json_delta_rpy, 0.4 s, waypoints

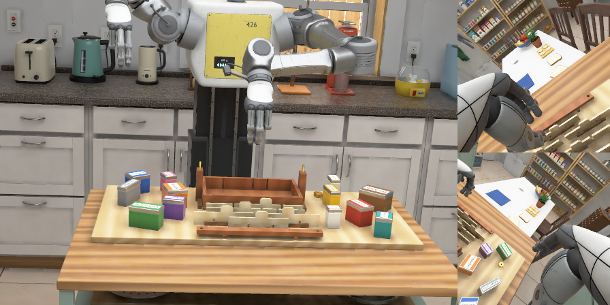R 475 -393 413, 0 0 -100, 100 0 0, 104, tips 9 -10 133, 26 112 135, 7 113 135, -11 43 71. L 700 -66 247, 5 0 -100, -99 12 -5, 21, tips 16 -32 134, 26 -70 135, 6 -68 135, -11 -44 72. Base. Camera 2474 -485 715, -94 19 -27, 18 98 5

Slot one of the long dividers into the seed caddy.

{"right": {"position": {"x": -0.2, "y": 0.2, "z": 0.2}, "thumb": {"thumb_x": 0.0, "thumb_y": 0.1, "thumb_z": 0.1}, "index": {"index_x": 0.1, "index_y": 0.0, "index_z": 0.0}, "ring": {"ring_x": 0.2, "ring_y": 0.1, "ring_z": 0.7}}, "left": {"position": {"x": 7.1, "y": -9.8, "z": -61.3}, "rotation": {"roll": -0.5, "pitch": -0.7, "yaw": -0.3}, "grip": 0.10, "thumb": {"thumb_x": 1.1, "thumb_y": -8.6, "thumb_z": -2.0}, "index": {"index_x": -1.0, "index_y": 6.3, "index_z": -1.0}, "middle": {"middle_x": 0.0, "middle_y": 5.4, "middle_z": -2.0}, "ring": {"ring_x": 0.0, "ring_y": 0.0, "ring_z": -3.0}}, "base": {"forward": -0.1, "left": 0.0, "turn_left": 0.0}}
